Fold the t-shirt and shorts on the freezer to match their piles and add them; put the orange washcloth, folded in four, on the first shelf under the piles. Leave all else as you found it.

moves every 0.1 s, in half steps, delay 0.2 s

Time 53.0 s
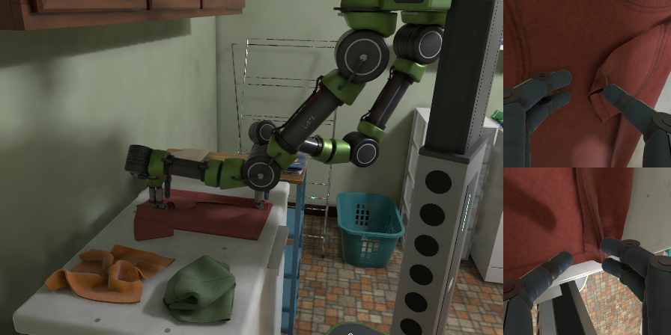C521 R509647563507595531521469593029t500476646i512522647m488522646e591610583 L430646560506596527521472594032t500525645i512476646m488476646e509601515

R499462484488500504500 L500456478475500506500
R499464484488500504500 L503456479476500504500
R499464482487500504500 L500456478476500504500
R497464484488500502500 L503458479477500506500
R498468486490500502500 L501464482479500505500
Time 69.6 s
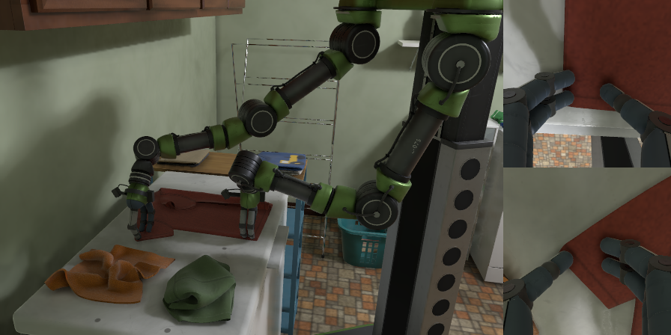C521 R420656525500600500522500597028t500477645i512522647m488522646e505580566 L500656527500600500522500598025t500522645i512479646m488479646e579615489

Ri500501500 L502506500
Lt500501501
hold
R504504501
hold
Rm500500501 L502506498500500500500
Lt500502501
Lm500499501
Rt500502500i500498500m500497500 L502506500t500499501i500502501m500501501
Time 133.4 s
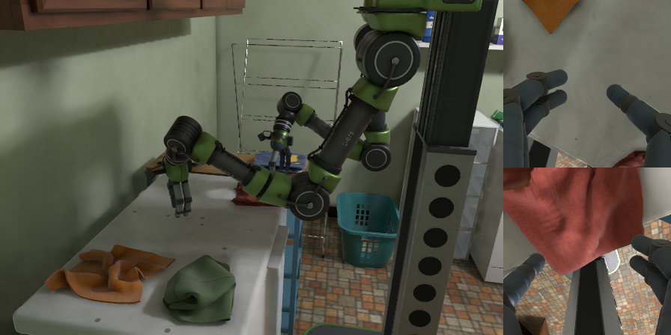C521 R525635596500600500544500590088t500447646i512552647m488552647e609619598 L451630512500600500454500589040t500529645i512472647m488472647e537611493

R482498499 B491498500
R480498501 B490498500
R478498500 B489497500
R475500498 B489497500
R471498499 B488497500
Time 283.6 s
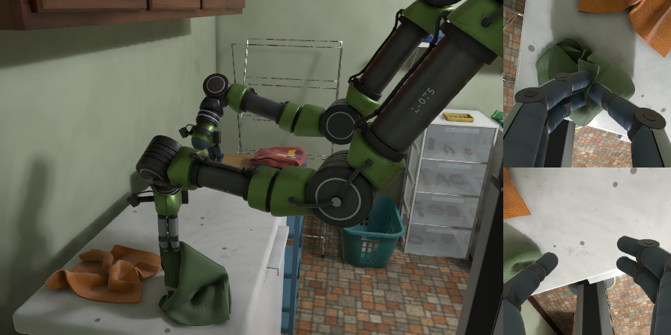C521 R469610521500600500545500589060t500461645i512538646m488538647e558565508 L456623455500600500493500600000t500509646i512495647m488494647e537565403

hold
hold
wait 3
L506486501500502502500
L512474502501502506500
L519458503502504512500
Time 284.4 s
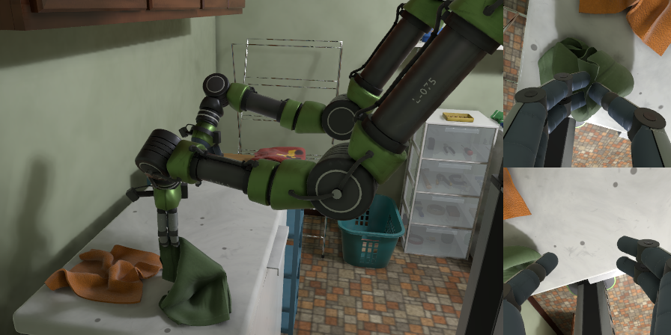C521 R469610521500600500545500589060t500461645i512538646m488538647e559564508 L455621455500600500493500600000t500509646i512495647m488494647e537563403

L523446504503504516500
L523440506503504518500
L523438506503504520500
L523438506503504518500
L525438506503504518500i500518491
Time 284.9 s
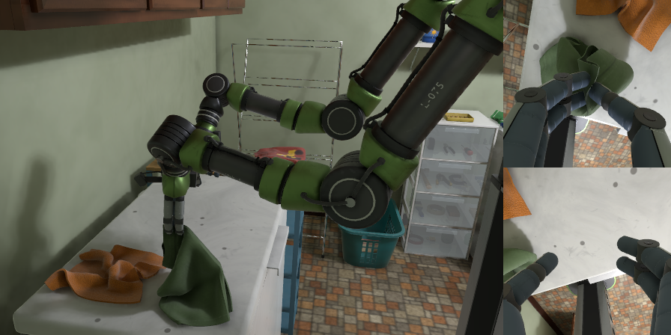C521 R469610521500600500545500589060t500461645i512538646m488538647e559564508 L459610457488599502496497600000t500509646i512495647m488494647e545567401

L524438508503504518500
L526438508503504518500
L522436509503504518500
L520438509503502516500
L516438512503502516500
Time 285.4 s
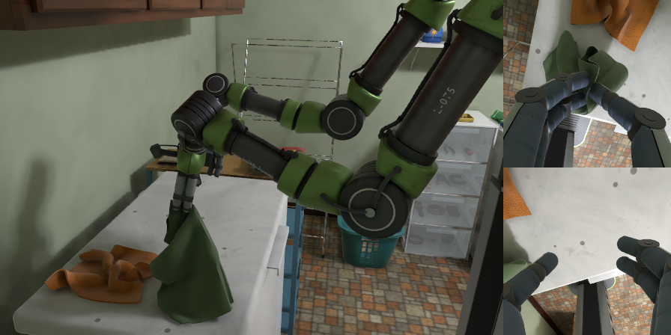C521 R469610521500600500545500589060t500461645i512538646m488538647e558563508 L463598459476597505499495600000t500509646i512495647m488494647e551570400

L516438512503502516500
L518436511503504516500
L518436511503504516500
L518436511503504516500
L516438512503502516500
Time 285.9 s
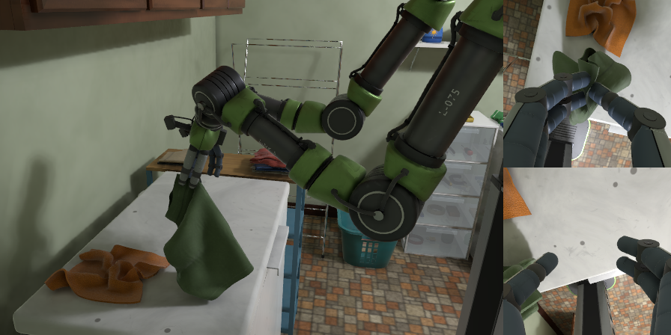C521 R469610521500600500545500589060t500461645i512538646m488538647e558563508 L467584462463593507502493600000t500509646i512495647m488494647e554570400

L516438510502502514500
L516440510502502514500
L514446510502502512500
L511458506502502510500
L509474503
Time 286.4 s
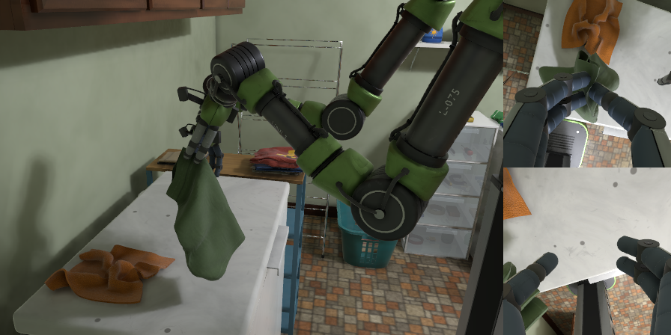C521 R469610521500600500545500589060t500461645i512538646m488538647e558563508 L470571464454588509505492600000t500509646i512495647m488494647e555570401

hold
hold
hold
hold
hold
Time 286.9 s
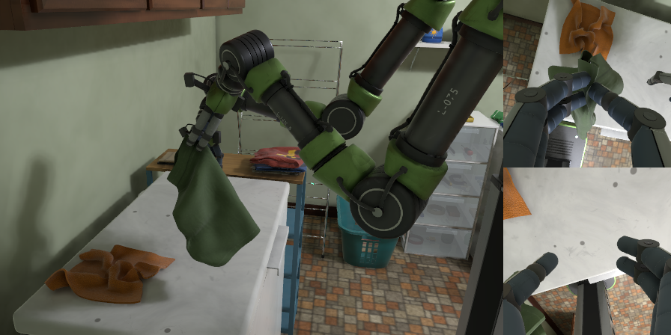C521 R469610521500600500545500589060t500461645i512538646m488538647e558563508 L470568465452587510506492600000t500509646i512495647m488494647e555570402

hold
hold
hold
hold
hold
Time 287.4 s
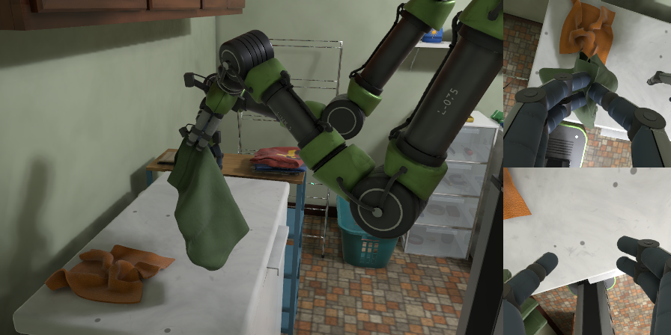C521 R469610521500600500545500589060t500461645i512538646m488538647e558563508 L470568465452587510506492600000t500509646i512495647m488494647e555570402

hold
hold
hold
hold
hold
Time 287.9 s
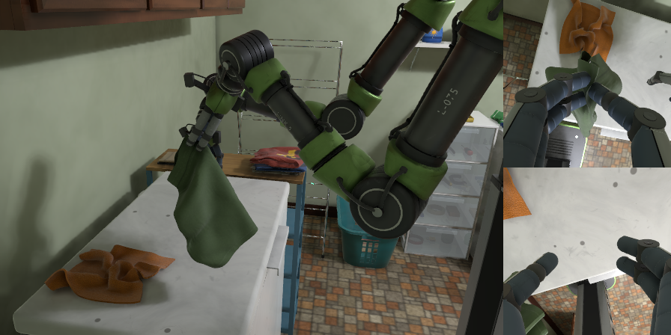C521 R469610521500600500545500589060t500461645i512538646m488538647e558563508 L470568465452587510506492600000t500509646i512495647m488494647e555570402

hold
hold
hold
R514500502500502500500
R527502504500504500500
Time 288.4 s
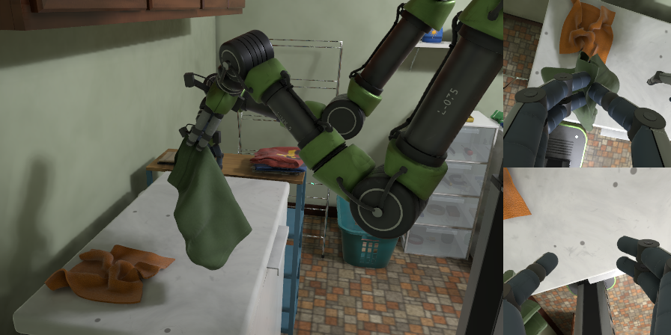C521 R469610521500600500545500589060t500461645i512538646m488538647e558563508 L470568465452587510506492600000t500509646i512495647m488494647e555570402

R546506509500506500500
R558508511500508500500
R569510513500508500500
R571510513500508500500
R571510513500508500500
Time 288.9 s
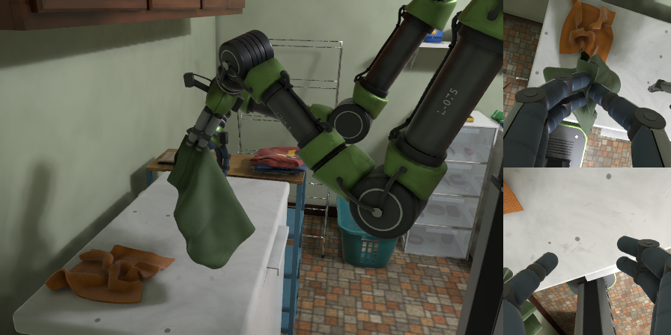C521 R477611523500600500548500587060t500461645i512538646m488538647e567567507 L470568465452587510506492599000t500509646i512495647m488494647e555570402

R569510513500508500500
R569510513500508500500
R567510513500508500500
R558508511
R546506507500506498500
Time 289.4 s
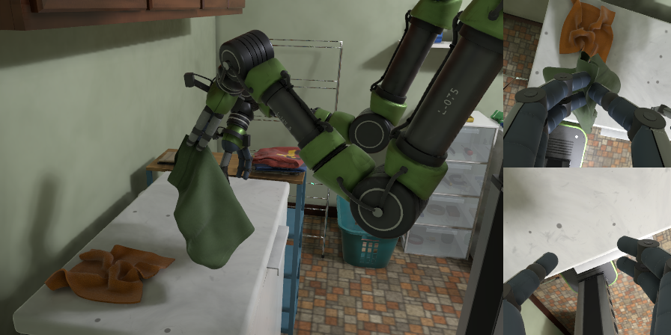C521 R492614526500600500554500584060t500461645i512538646m488538647e580572504 L470568465452587510506492599000t500509646i512495647m488494647e555570402

R527504504
hold
hold
hold
hold
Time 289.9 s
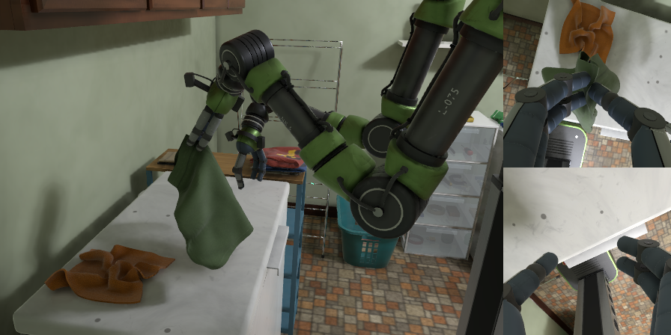C521 R499615528500600500556500583060t500461645i512538646m488538647e584573502 L470568465452587510506492600000t500509646i512495647m488494647e555570402

hold
hold
hold
B500497500
B501490500
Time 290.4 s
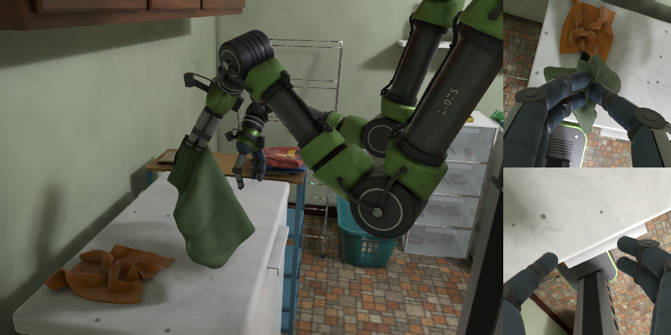C521 R499615528500600500556500583060t500461645i512538646m488538647e584573502 L471568465452587510506492600000t500509646i512495647m488494647e555570402

R502498500 B502480499
B504470499
B505461499
B505453499
B505447498
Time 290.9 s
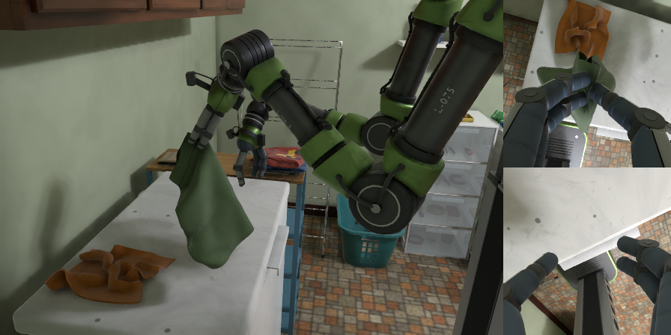C521 R500615539500600500557500582060t500461645i512538646m488538647e585573514 L471568476452587510506491599000t500509646i512495647m488494647e556570413

B506442498
L504498497500500502500 B507439498
B507436498
B507436498
B507437498
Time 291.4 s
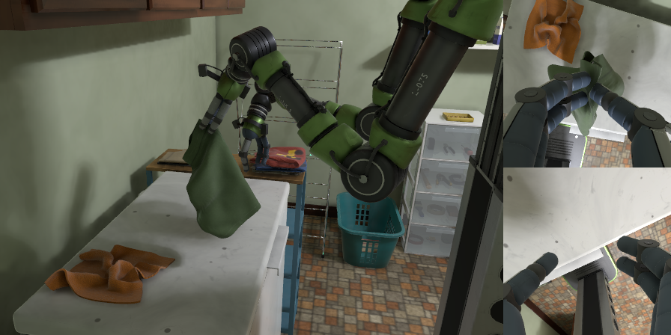C521 R503615567500600500557500582060t500461645i512538646m488538647e589573544 L474568504451587510507492599000t500509646i512495647m488494647e559570444

B507441498
B506445498
B506451499
B505458499
B504467499
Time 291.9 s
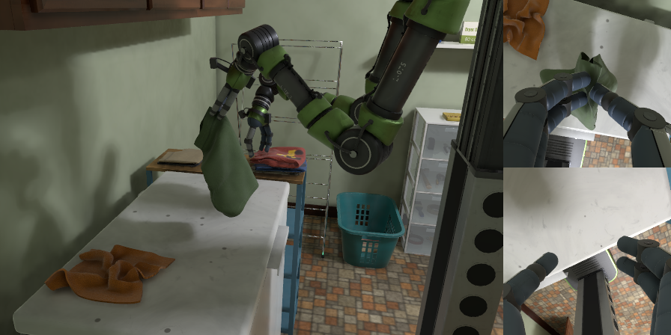C521 R507615600500600499558500582060t500461645i512538646m488538647e592573574 L478568537451587511507492599000t500509646i512495647m488494647e562570474

L501498494 B502476499
B501486500
hold
hold
hold
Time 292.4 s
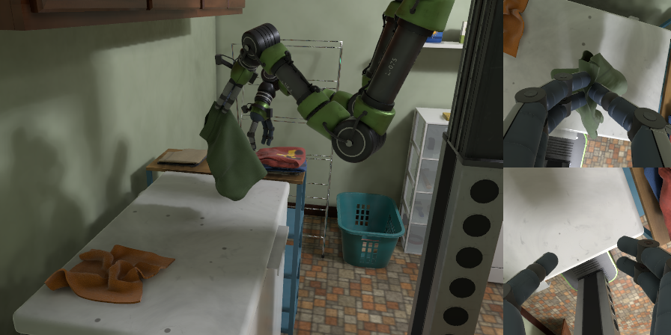C521 R509615613500600499558500582060t500461645i512538646m488538647e593573585 L479568551451587511507492599000t500509646i512495647m488494647e563570485

hold
hold
hold
hold
hold
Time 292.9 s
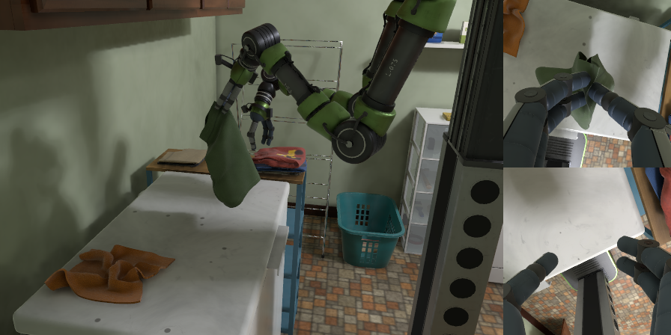C521 R508615612501600500558500582060t500461645i512538646m488538647e593573585 L479568550451587511507492599000t500509646i512495647m488494647e563570485

hold
hold
hold
hold
hold
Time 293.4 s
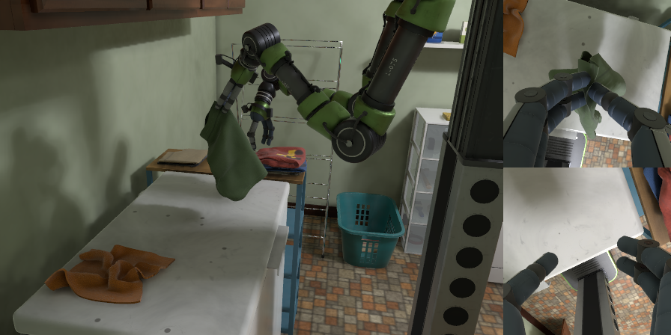C521 R509615612500600500558500582060t500461645i512538646m488538647e593573585 L479568550451587511507492599000t500509646i512495647m488494647e563570485

hold
hold
hold
hold
hold
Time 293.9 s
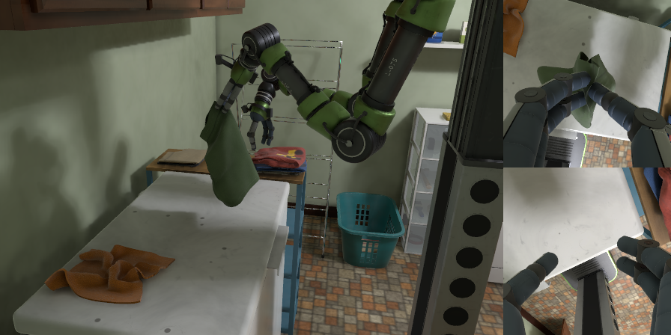C521 R509615612500600500558500582060t500461645i512538646m488538647e593573585 L479568550451587511507492599000t500509646i512495647m488494647e563570485

hold
hold
hold
hold
hold
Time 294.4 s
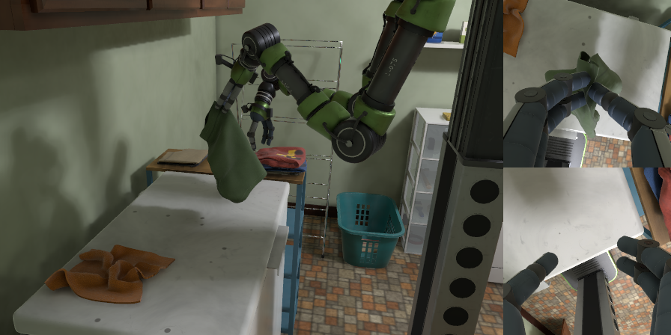C521 R508615612500600500558500582060t500461645i512538646m488538647e593573585 L479568550451587511507492599000t500509646i512495647m488494647e563570485

hold
hold
hold
hold
hold
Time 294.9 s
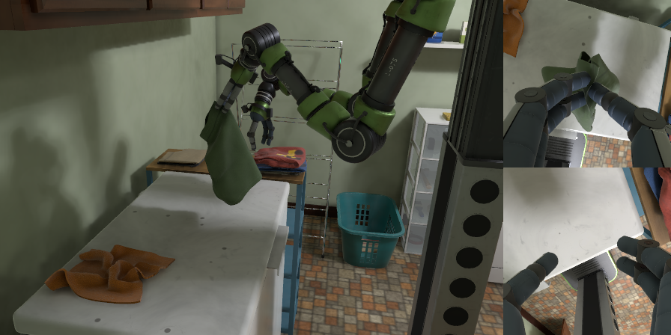C521 R508615612500600500558500582060t500461645i512538646m488538647e593573585 L479568550451587511507492599000t500509646i512495647m488494647e563570485

hold
hold
hold
hold
hold
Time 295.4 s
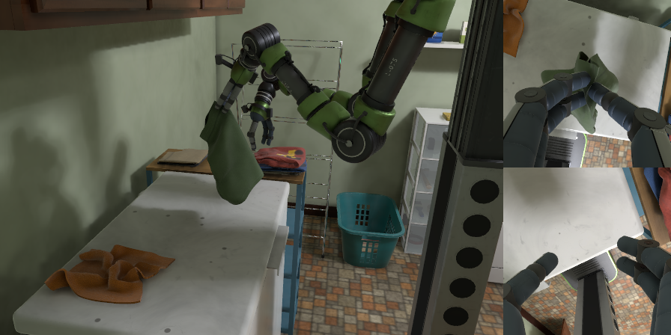C521 R508615612500600500558500582060t500461645i512538646m488538647e593573585 L479568550451587511507492599000t500509646i512495647m488494647e563570485

hold
hold
hold
hold
hold
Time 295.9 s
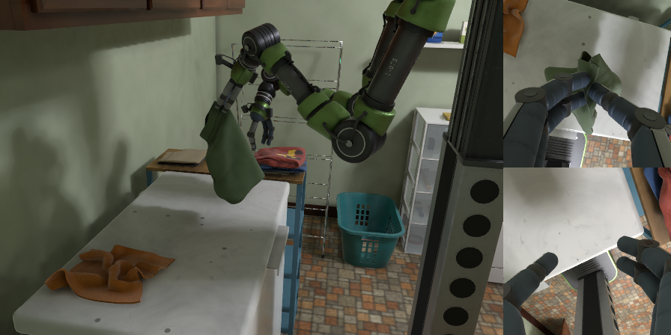C521 R508615612500600500558500582060t500461645i512538646m488538647e593573585 L479568550451587511507492599000t500509646i512495647m488494647e563570485

hold
hold
hold
hold
hold
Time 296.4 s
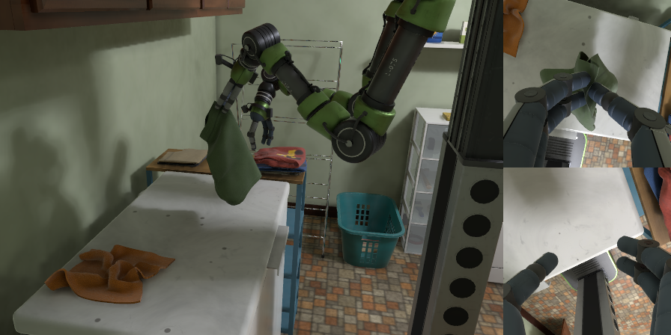C521 R508615612500600500558500582060t500461645i512538646m488538647e593573585 L479568550451587511507492599000t500509646i512495647m488494647e563570485

hold
hold
hold
hold
hold
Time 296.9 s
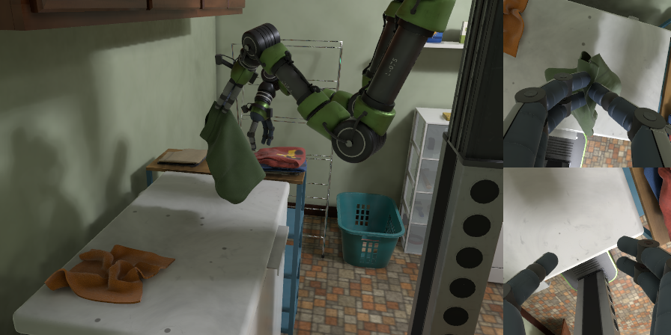C521 R508615612500600500558500582060t500461645i512538646m488538647e593573585 L479568550451587511507492599000t500509646i512495647m488494647e563570485

hold
hold
hold
hold
hold
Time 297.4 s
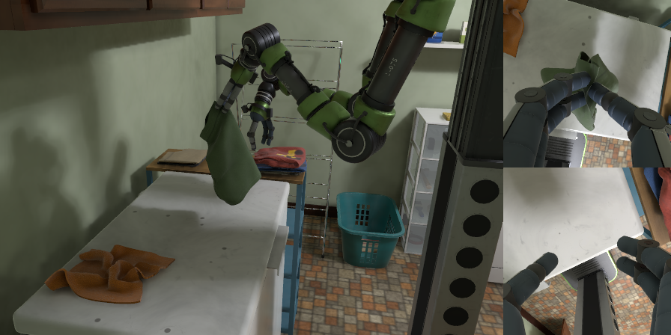C521 R508615612500600500558500582060t500461645i512538646m488538647e593573585 L479568550451587511507492599000t500509646i512495647m488494647e563570485

hold
hold
hold
hold
hold
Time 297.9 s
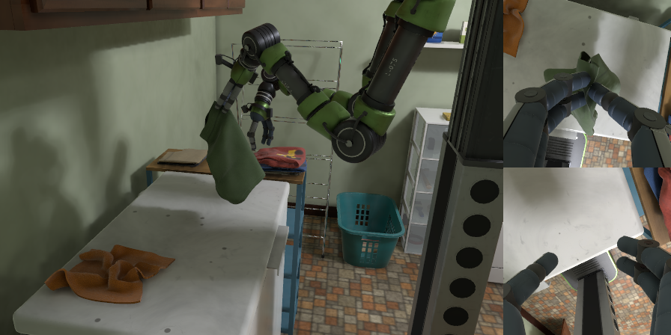C521 R508615612500600500558500582060t500461645i512538646m488538647e593573585 L479568550451587511507492599000t500509646i512495647m488494647e563570485

hold
hold
hold
hold
hold
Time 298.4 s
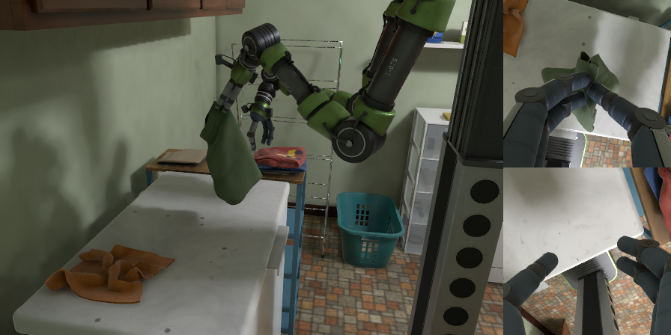C521 R508615612500600500558500582060t500461645i512538646m488538647e593573585 L479568550451587511507492599000t500509646i512495647m488494647e563570485

hold
hold
hold
hold
hold
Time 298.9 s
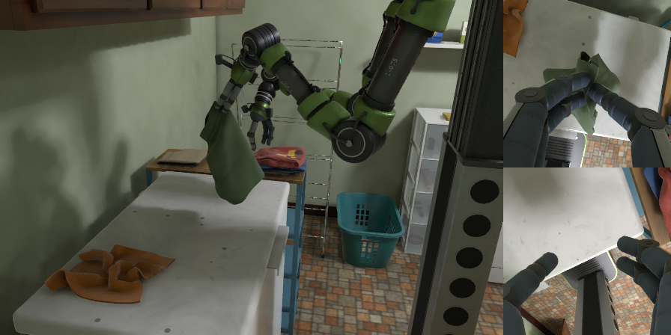C521 R508615612500600500558500582060t500461645i512538646m488538647e593573585 L479568550451587511507492599000t500509646i512495647m488494647e563570485

L490498500501500504500
L474500500501502508500
L450500502502502512500
L434502503501502516500
L424502504501502518500
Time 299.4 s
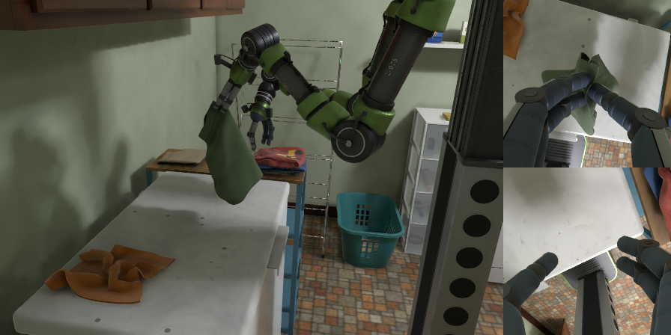C521 R509615612500600500558500582060t500461645i512538646m488538647e593573585 L476568550449585511508492599000t500509646i512495647m488494647e561570485

L421502503501504520500
L424502504501504520500
L423502502502504522500
L424502504502504522500
L424504504503504520500
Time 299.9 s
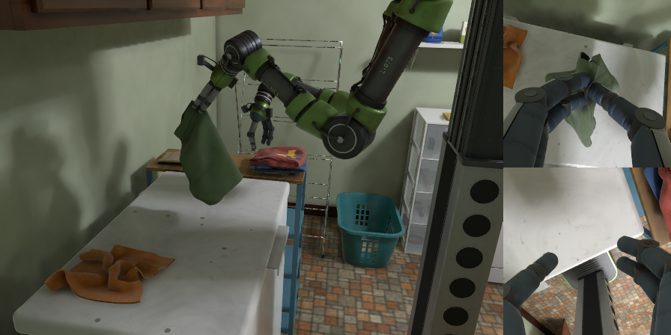C521 R508615612500600500558500582060t500461645i512538646m488538647e593573585 L459568552438578513512493599000t500509646i512495647m488494647e555568487

L426506504503504520500
L434514503503502518500
L454536501503502516500
L476558500502500512500
L503572495501500508500
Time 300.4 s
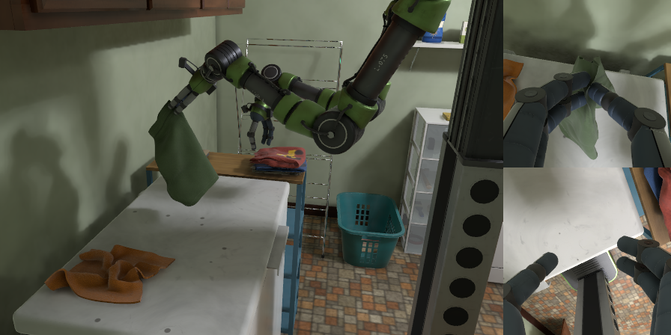C521 R508615612500600500558500582060t500461645i512538646m488538647e593573585 L441571553428567516515493599000t500509646i512495647m488494647e550566488

L523570494501500506500
L539564490501500506500
L549560488
L556560485501500504500
L559558486501500504500
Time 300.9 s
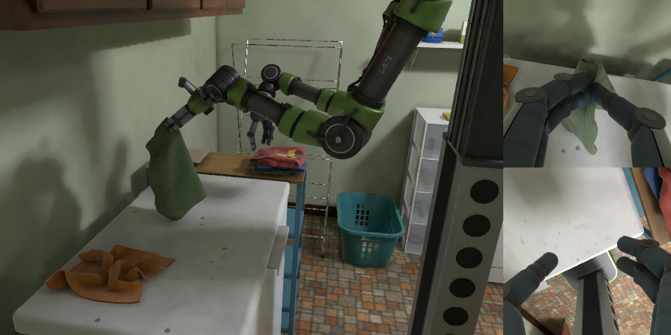C521 R509615612500600500558500582060t500461645i512538646m488538647e593573585 L444585552425564516515493599000t500509646i512495647m488494647e559569484

L559560486
L557560487503500504500
L556560485503500504500
L556560485
L557560487501500504500
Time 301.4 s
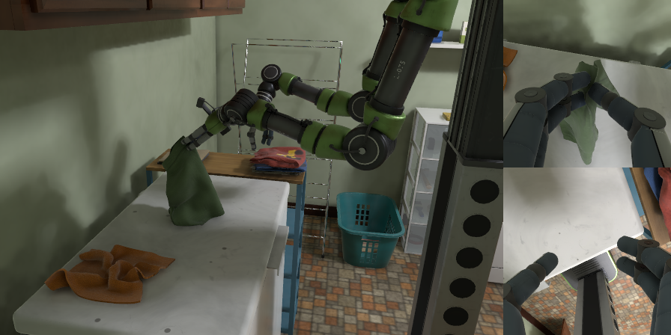C521 R509615612500600500558500582060t500461645i512538646m488538647e593573585 L456598550423562517516493599000t500509646i512495647m488495647e571573477

L557560487501500504500
L557560487501500504500
L557560487501500504500
L557560487501500504500
L556560485501500504500
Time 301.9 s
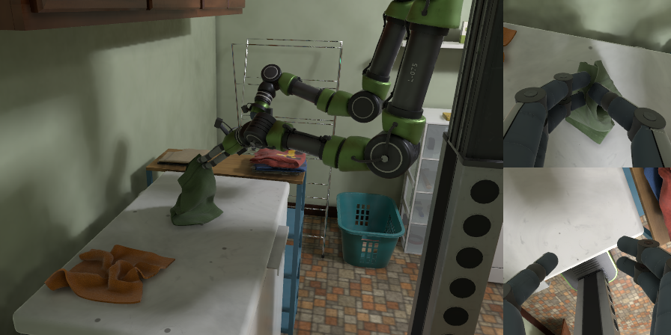C521 R509615612500600500558500582060t500461645i512538646m488538647e593573585 L468612547421559517516493599000t500509646i512495647m488495647e582575471

L556560485501502504500
L557558487501502504500
L559558486501500504500
L561556486501500504500
L561556486503500506500
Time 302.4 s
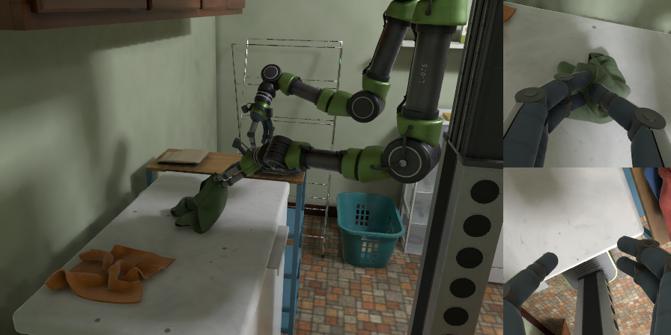C521 R509615612500600500558500582060t500461645i512538646m488538647e593573585 L480625544420557518516493598000t500509646i512495647m488495647e589575465

L563556486
L561554486501500504500
L561554486501500504500
L553546487501500506500
L546540486
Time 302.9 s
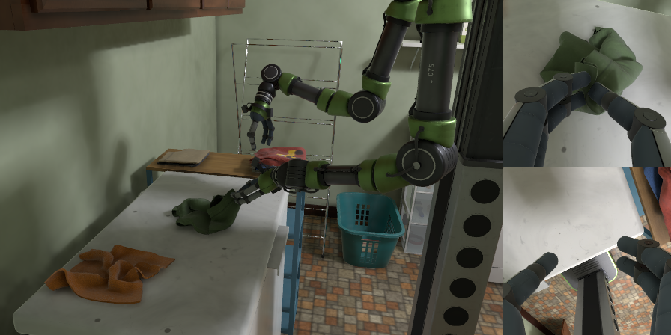C521 R509615612500600500558500582060t500461645i512538646m488538647e593573585 L493637542418554518516492598000t500509646i512495647m488495647e594574460

L539532490501500504500
L537530490501500504500
L535528492501500506500
L527522492
L515512495
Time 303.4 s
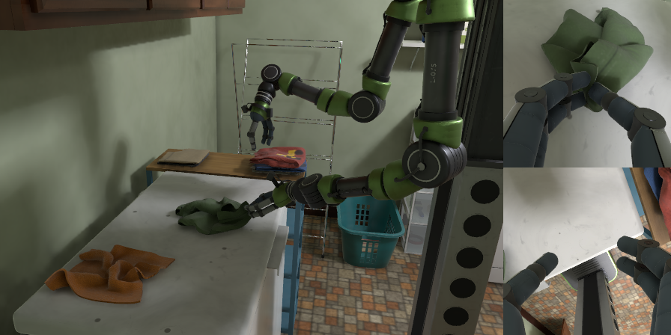C521 R508615612500600500558500582060t500461645i512538646m488538647e593573585 L502646540416551518517492598000t500509646i512495647m488495647e596574457

hold
hold
hold
hold
hold
L502502500t500482490i500514493m500513493
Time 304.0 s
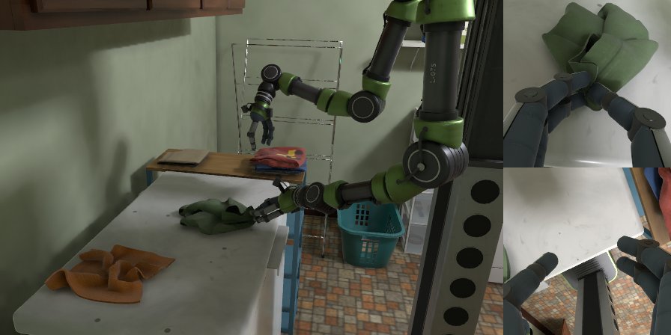C521 R508615612500600500558500582060t500461645i512538646m488538647e593573585 L504648539415550518517492598000t500509646i512495647m488495647e596574457

L502508502t500497496i500499497m500499497
L503512504t500512499i500484499m500484499
L503512504t500517500i500480500m500481500
L502508502t500520502i500479501m500480501
Lt500510501i500489501m500490501
Li500497500
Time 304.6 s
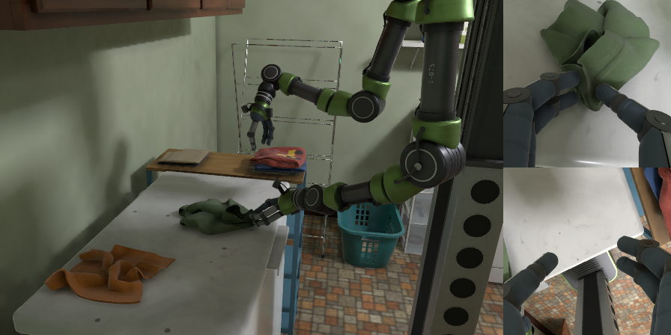C521 R508615612500600500558500582060t500461645i512538646m488538647e593573585 L504650540415550518517492598029t500524645i512478647m488478646e595574458

Lt500499500
Lt500499500m500501500
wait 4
L508492497
L515486493
L525476490
L530472487
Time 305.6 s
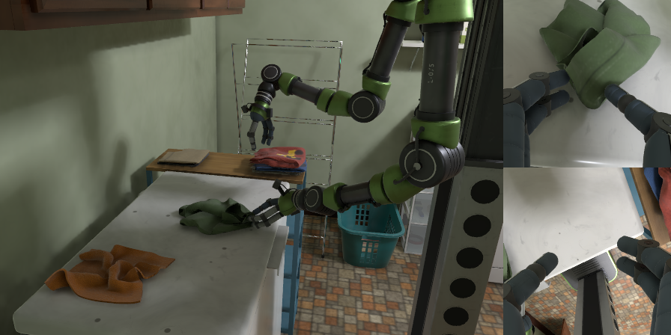C521 R508615612500600500558500582060t500461645i512538646m488538647e593573585 L505650539415550518517492598035t500527645i512474647m488475647e595574457

L528472487
L523478490
L513486494
hold
hold
